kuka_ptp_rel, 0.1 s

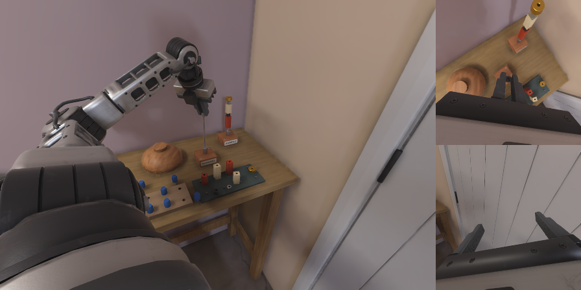R joints 8 47 63 134 -88 89 -26, 338 -377 381, 92 35 -18, 39 -81 43, 110. L joints -18 78 43 98 -113 92 28, 389 586 210, 38 24 -89, 53 -85 0, 12. Torso joints 432. Base. Head 55 33. Camera 91 73 465, 48 68 -55, 82 -57 0

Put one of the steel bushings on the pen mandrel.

L: PTP_REL {A1 -1.36, A2 -1.24, A3 -0.48, A4 0.52, A5 -0.97, A6 -1.75, A7 0.17}
L: GRIP(9.3)
